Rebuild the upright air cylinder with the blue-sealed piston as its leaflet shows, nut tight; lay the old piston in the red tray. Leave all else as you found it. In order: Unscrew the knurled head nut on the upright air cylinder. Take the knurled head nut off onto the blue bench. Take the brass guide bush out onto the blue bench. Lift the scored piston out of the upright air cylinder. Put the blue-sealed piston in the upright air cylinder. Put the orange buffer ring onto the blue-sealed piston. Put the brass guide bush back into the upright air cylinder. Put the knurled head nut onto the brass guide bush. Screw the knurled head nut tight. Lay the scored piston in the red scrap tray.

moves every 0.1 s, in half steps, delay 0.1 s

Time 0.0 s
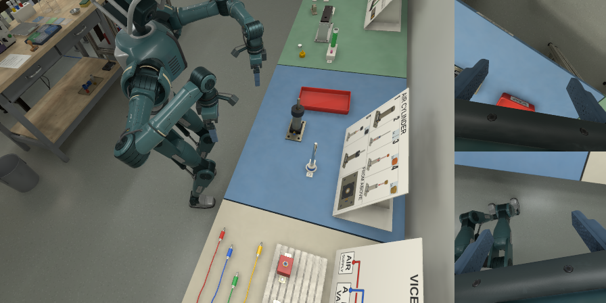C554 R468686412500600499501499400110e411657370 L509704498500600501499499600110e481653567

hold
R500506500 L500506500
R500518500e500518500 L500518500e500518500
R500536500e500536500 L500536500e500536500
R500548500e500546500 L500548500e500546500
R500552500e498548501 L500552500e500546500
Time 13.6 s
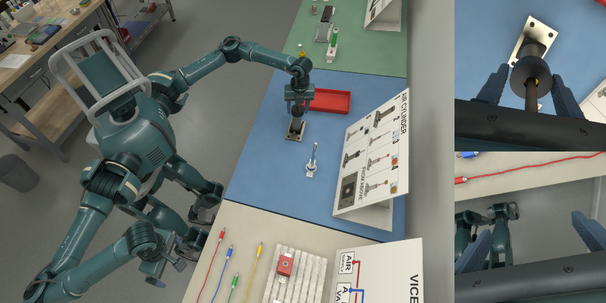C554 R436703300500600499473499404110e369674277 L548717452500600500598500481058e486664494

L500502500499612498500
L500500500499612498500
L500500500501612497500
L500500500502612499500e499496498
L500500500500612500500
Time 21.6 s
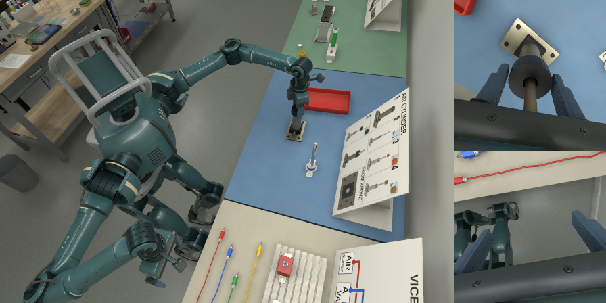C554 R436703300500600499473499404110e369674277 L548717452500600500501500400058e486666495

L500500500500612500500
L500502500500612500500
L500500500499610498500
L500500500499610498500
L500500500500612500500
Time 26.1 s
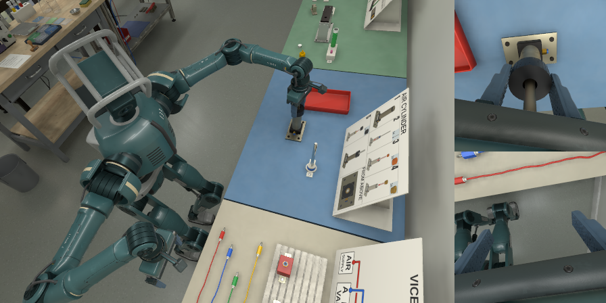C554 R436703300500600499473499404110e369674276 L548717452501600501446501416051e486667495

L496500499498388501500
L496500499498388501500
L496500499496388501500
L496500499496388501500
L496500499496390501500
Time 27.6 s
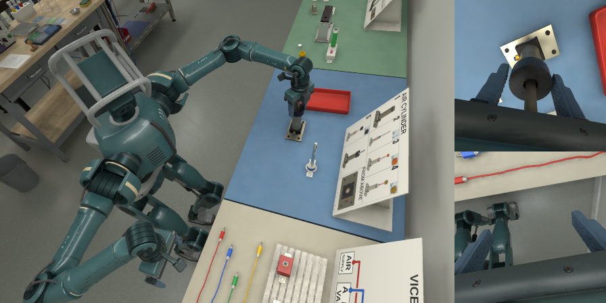C554 R436703300500600499473499404110e369674276 L548717452500600501582500557058e486663494

L499500498500544500500
L500500500500586500500
L501500502499608498500
L500500500499610498500e499500503
L500500500500610500500
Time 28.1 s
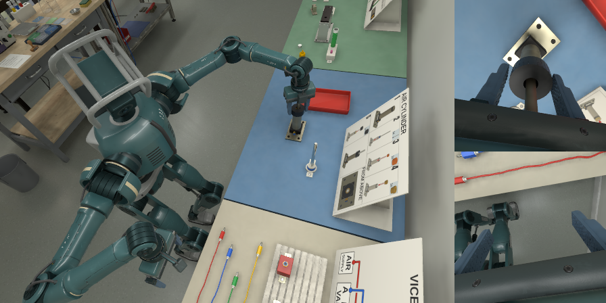C554 R436703300500600499473499404110e369674276 L548717452500600500600500508058e486664494

L500500500500612500500
L500500500500612500500
L500500500500612500500
L500500500500612500500
L500500500499610498500
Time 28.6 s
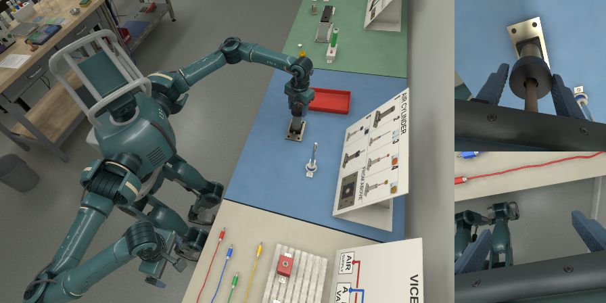C554 R436703300500600499473499404110e369675276 L548717452500600500559500419058e486665494

L500500500499610498500e499500503
L500500500500612500500
L500500500500612500500
L500502500500610500500
L500500500499610498500
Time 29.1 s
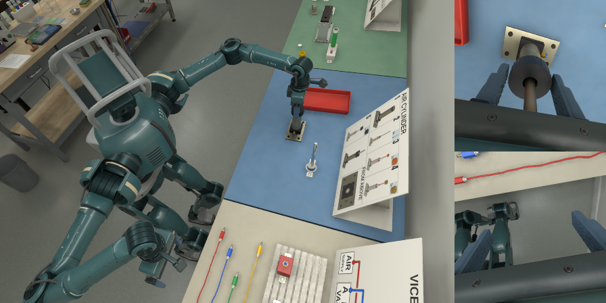C554 R436703300500600499473499404110e369675276 L548717452500600500462500408058e486666494

L500498500499612498500
L500500500500612500500
L500502500500610500500e498498501
L500500500499610498500
L500498500499612498500
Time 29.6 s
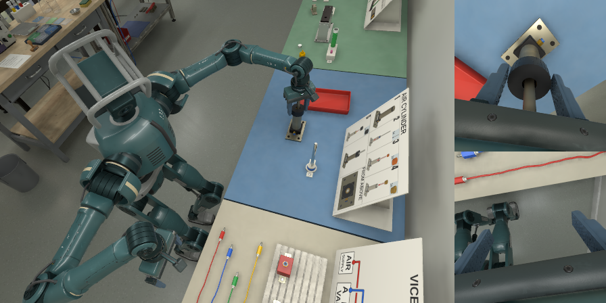C554 R436703300500600499473499404110e369674277 L548717452500600500401500484058e486667495

L500500500502612499500
L500500500502612499500
L500500500500610500500
L501500502500610500500
L501500502500612500500
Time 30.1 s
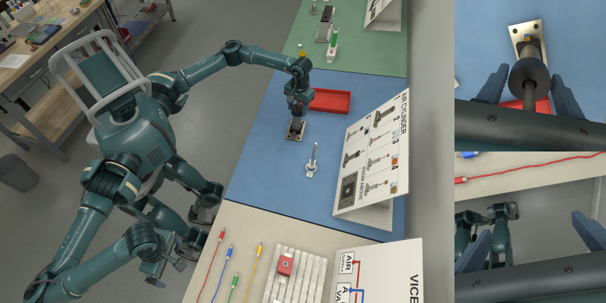C554 R436703300500600499473499404110e369674277 L548717452500600500435500576058e486668495

L500502500500612500500e498496501
L500500500500610500500
L500498500500604500500
L500500500500566500500
L500502500500524500500
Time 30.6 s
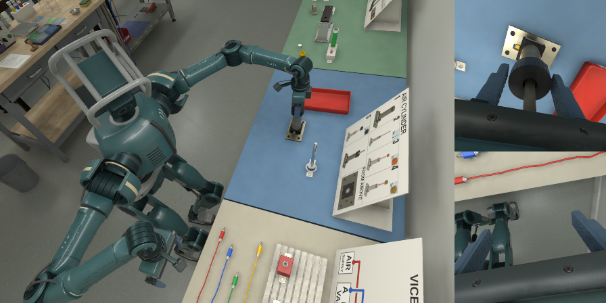C554 R436703300500600499473499404110e369674277 L548717452500600500529500596058e487669495

hold
L500500500500500500460
L500500500500500500460
L500500500500500500460
L500500500500500500490
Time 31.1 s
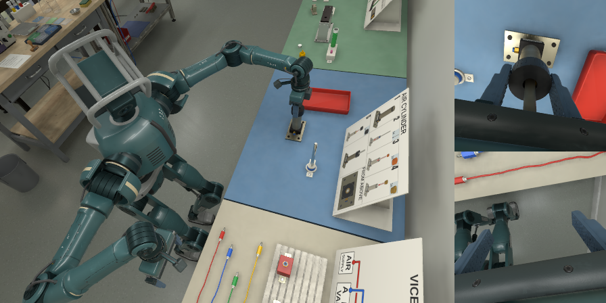C554 R436703300500600499473499404110e369674277 L548717452500600500540500592051e487669495

L500500500500500500490
L500500500500500500490
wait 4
L500500500500454500500
L500500500500408500500
L500500500500390500500
L500500500500390500500
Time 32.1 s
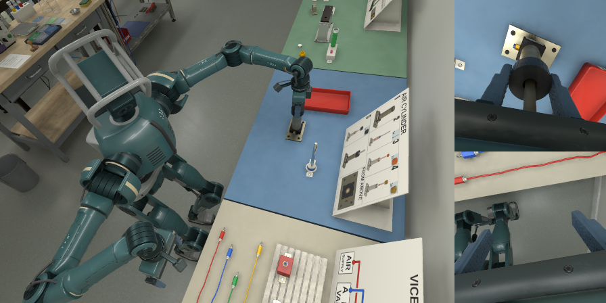C554 R436703300500600499473499404110e369674277 L548717452500600500508500600051e487669495

L500500500500388500500
L500500500500388500500e498492501
L500500500501388502500
L498500501499390503500
L498500501499390503500
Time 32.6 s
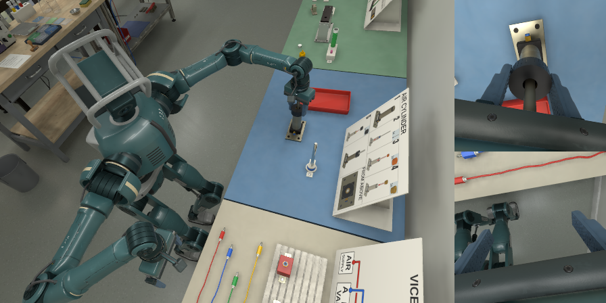C554 R436703300500600499473499404110e369674276 L548717452500600500419500559051e486668495

L498500501499388503500
L498500501499388503500
L498500501499388503500e496492501
L498500501499388503500
L498500501499388503500
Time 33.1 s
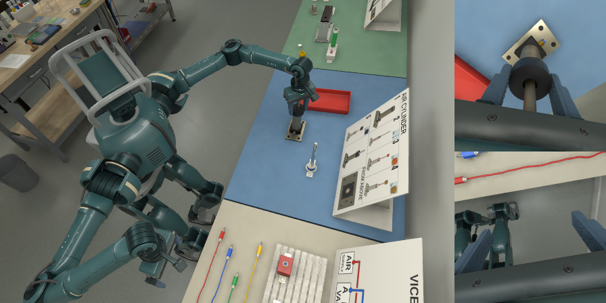C554 R436703300500600499473499404110e369674276 L548717452501600500407501463051e486667495

L496500501499388503500
L496500501498388501500
L496500501498390501500
L496500499498390501500
L496500499498388501500e498492501
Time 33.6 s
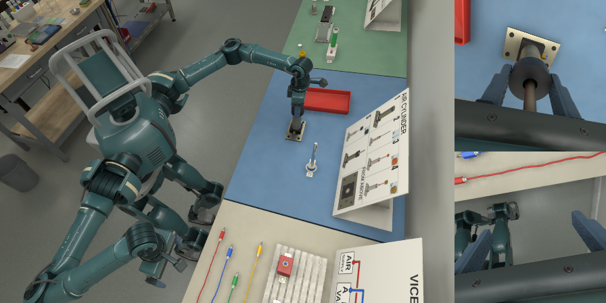C554 R436703300500600499472499404110e369674277 L548717452501600501483501401051e486666494

L496500499498388501500
L496500499498388501500
L497500499498388501500
L497500499498390501500
L497500499497390499500
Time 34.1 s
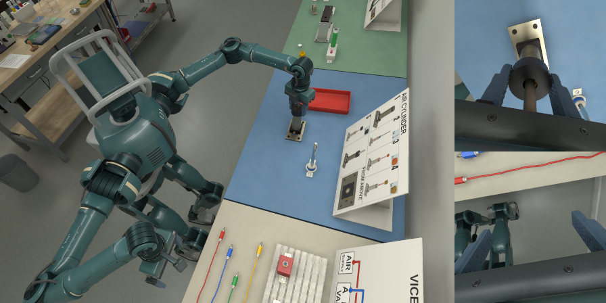C554 R436703300500600499473499404110e369675276 L548717452500600501576501435051e486665494

L497500499497388499500e497490503
L497500499497388499500
L497500499497390499500
L497500499497396499510
L499500498499434498507
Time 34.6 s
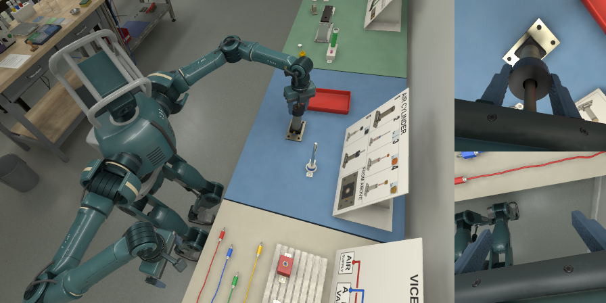C554 R436703300500600499473499404110e369674276 L548717452499600501595500530051e486663494

L499500498499476498500
hold
L500500500498508501500
L500500500500546500500
L500500500500586500500
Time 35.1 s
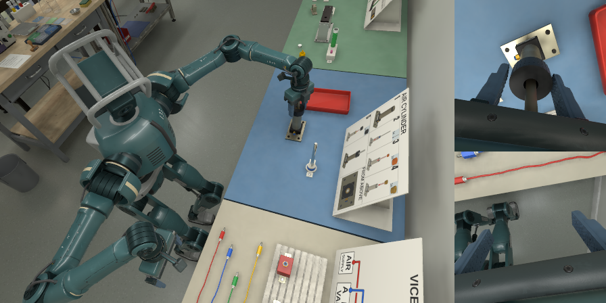C554 R436703300500600499473499404110e369675276 L548717452500600500584500555058e486663494

L500500500500608500500
L500500500500612500500
L500500500499612498500e501502502
L500500500499612498500
L500500500500612500500
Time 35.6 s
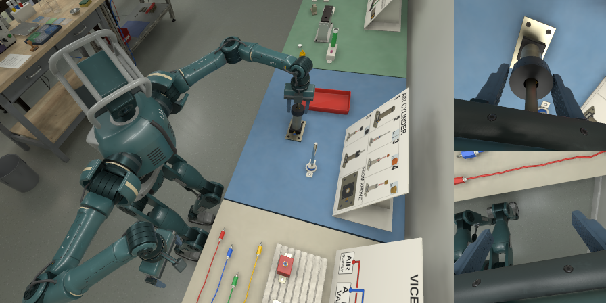C554 R436703300500600499473499404110e369674277 L548717452500600500594500467058e486664494

L500500500502612499500
L500500500499612498500
L500500500500612500500
L500500500500612500500e501498497
L500500500499612498500
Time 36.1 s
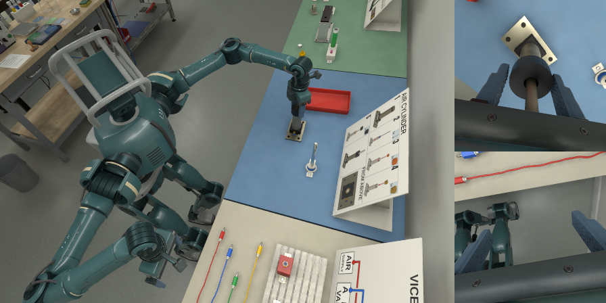C554 R436703300500600499473499404110e369674276 L548717452500600500520500402058e486666495

L500500500499612498500
L500500500500612500500
L502500499500612500500
L500500500500612500500
L500500500499612498500
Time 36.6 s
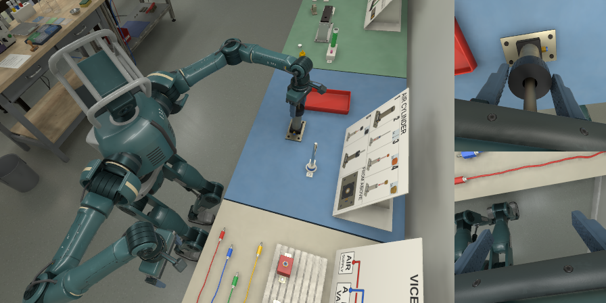C554 R436703300500600499473499404110e369674277 L548717452500600500427500432058e486667495

L500500500499612498500
L500500500500612500500e498498501
L500500500502612499500
L500500500499612498500
L500500500500612500500
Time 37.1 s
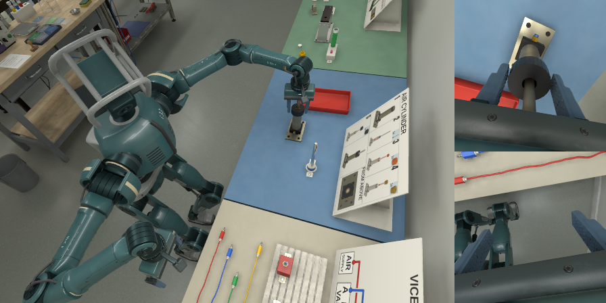C554 R436703300500600499473499404110e369674277 L548717452500600500404500528058e486667495

L501500502500610500500
L500500500500612500500
L500500500500612500500
L500500500500612500500e501498497
L500500500499612498500
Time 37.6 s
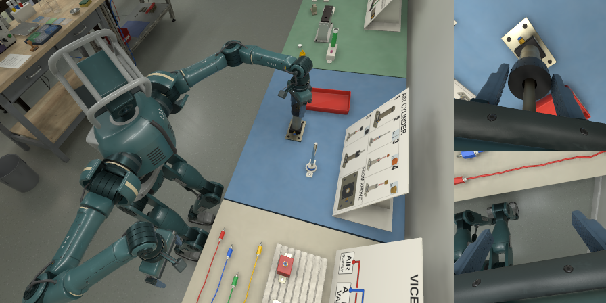C554 R436703300500600499473499404110e369674276 L548717452500600500474500597058e487669495

L500500500499604498500
L500502500502566499500
L500500500
L500500500500504500500
L500500500500500500460
